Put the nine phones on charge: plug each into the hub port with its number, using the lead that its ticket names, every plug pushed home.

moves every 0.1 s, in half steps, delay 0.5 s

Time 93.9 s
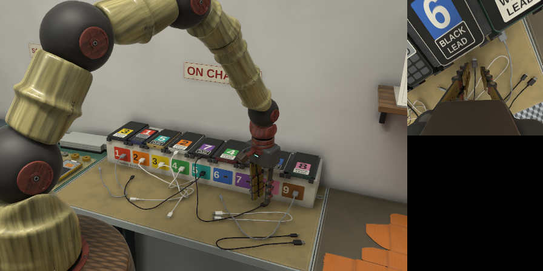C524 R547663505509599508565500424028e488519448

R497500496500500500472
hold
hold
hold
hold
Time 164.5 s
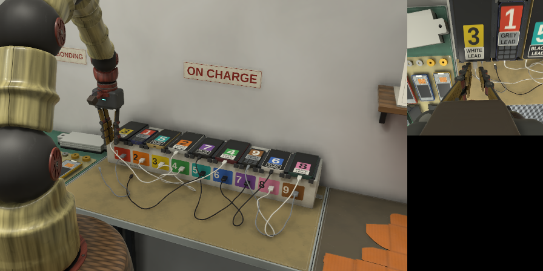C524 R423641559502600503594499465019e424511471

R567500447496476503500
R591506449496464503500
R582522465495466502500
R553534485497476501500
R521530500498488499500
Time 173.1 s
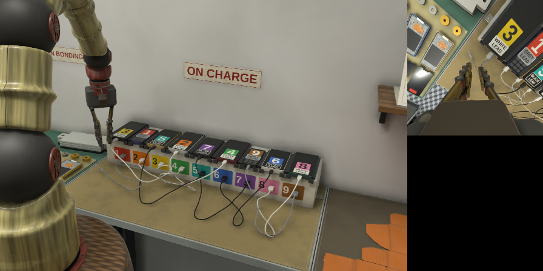C524 R415642552500600502589499546018e420510468

hold
hold
R506516497
R512534495
R515554492
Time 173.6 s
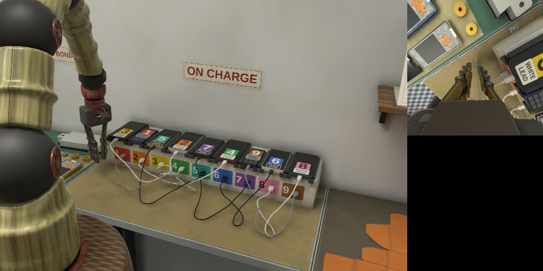C524 R412654552500600501577499564018e419515472

R513554493
R508544493
R505520496
hold
R502500496500500500491
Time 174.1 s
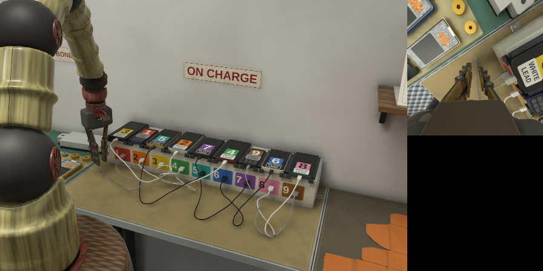C524 R413659552500600501577500564018e420519475

R502500496500500500482
hold
hold
hold
hold
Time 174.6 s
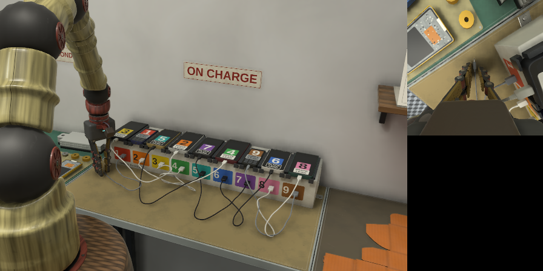C524 R414666552499600501577500564018e420522477

hold
hold
hold
hold
R501470498499510502500
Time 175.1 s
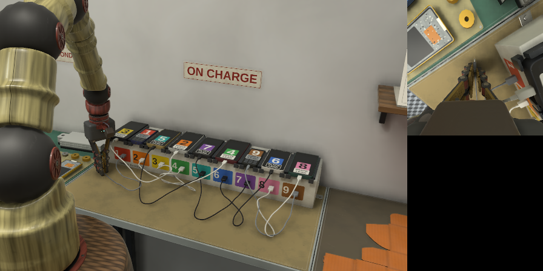C524 R414666552499600501577500563007e420522477

R501440498498522504500
R501396498498546508500
R506374494496568512500
R524366493496582516500
R550384488498584517500
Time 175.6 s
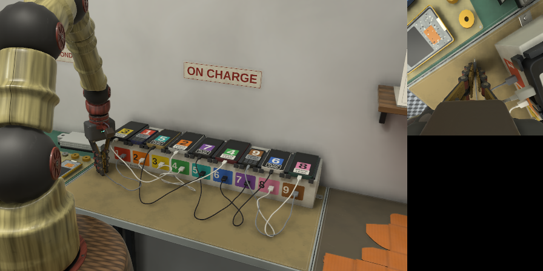C524 R415666552499600501577500563007e421522476

R587434485500584518500
R611484482500580516500
R603524485501562512500
R576532493503540506500
R539524498502518501500
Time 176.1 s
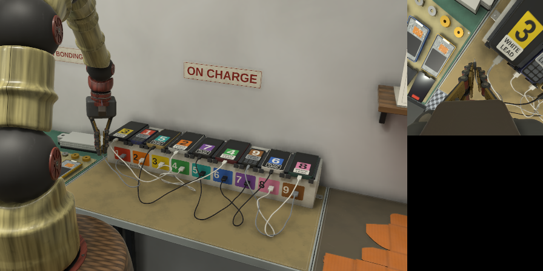C524 R417641551491600502598509518007e427505465

R515510497
R502498496501500498500
R500496496
hold
hold
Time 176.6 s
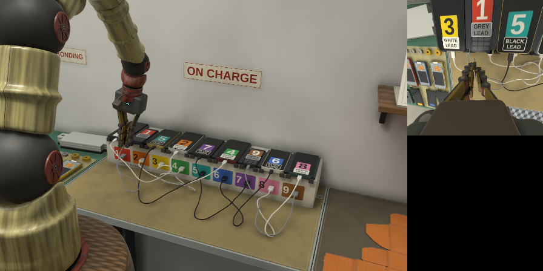C524 R439640548483598510592520467007e439504462

R503498506
R506498514
R508496520
R508496518503500499500
R508494518
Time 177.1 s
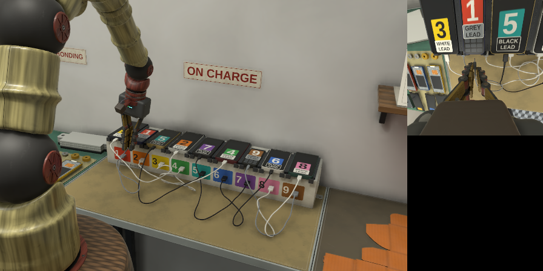C524 R440641548484598511592519466007e439504462

R512492524505502498500
R509494521
hold
hold
R503494506503500499500
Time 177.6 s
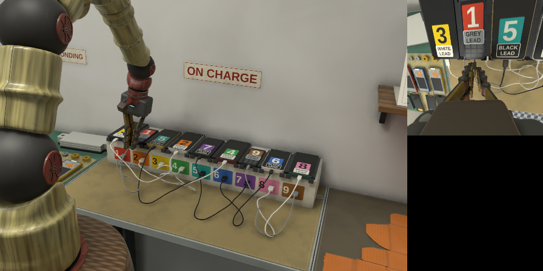C524 R441641551484598511592519467007e439506464

R503496499500500500510
R501498498500500500508
hold
hold
hold
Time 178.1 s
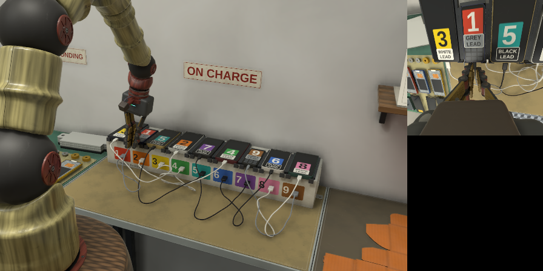C524 R441641553484598510592519466007e440507465

hold
R500496496
R497482489
R495466479
R499446472
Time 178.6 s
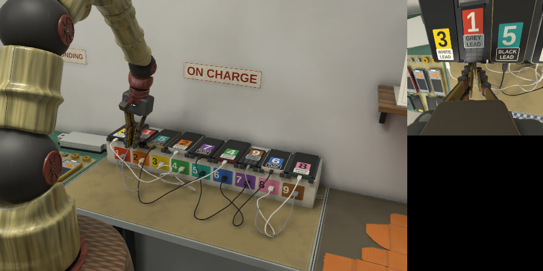C524 R442641553484598510592519466014e440507465

R506438463500500500540
R520426441497500496540
R533420416495500493540
R543418398492500489540
R550428389491500486540
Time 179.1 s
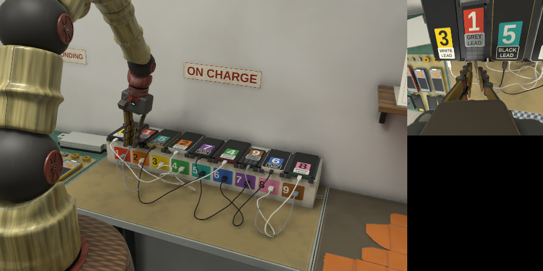C524 R441637551484598510592519466015e439503461

R554436386490500485540
R555444389490500485533
R545454406490502488500
R536468428492502489500
R523482458
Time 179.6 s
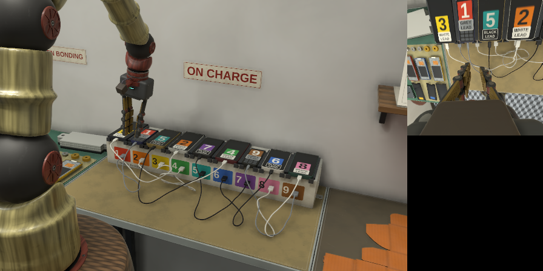C524 R447619533489599508593513466032e438488441

R510490481
hold
hold
hold
hold
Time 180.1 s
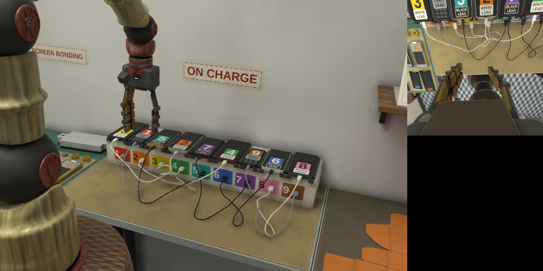C524 R458608510500600502593501464070e436479425

hold
hold
hold
hold
hold
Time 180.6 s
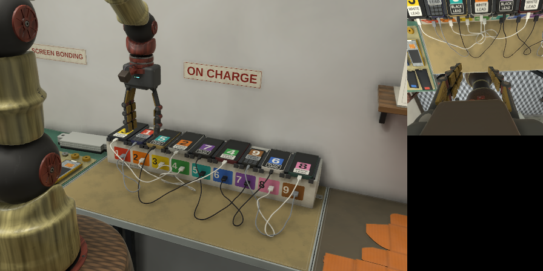C524 R459608509500600501593500464070e436479424

hold
hold
hold
hold
hold
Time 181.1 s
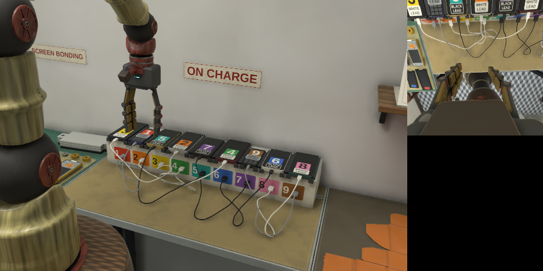C524 R459608509500600501593500464070e436479425

hold
hold
hold
hold
hold
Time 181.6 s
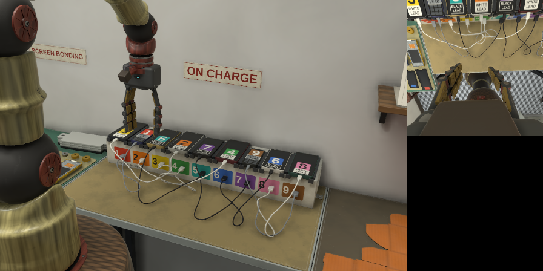C524 R459608509500600501593500464070e436479425

done
